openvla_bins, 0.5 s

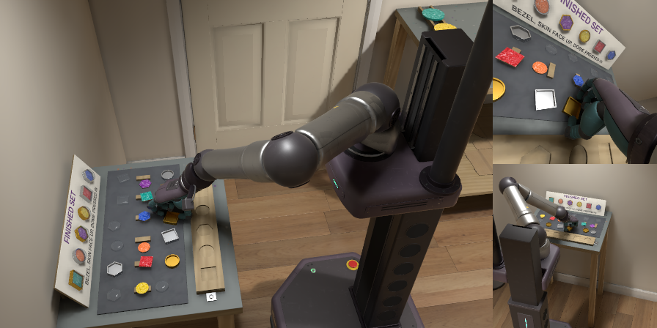R -200 144 1386, 1 71 70, -98 -14 15, 24, tips 16 20 106, 17 74 107, 6 44 75, -10 40 66, -21 39 59. Base. Camera 1917, -1 -71 -70

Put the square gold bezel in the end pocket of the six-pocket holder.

128 126 126 128 128 128 44 128 130 127 128 125 127 127 128 126 128 128 125 128 128 126 128 128 128
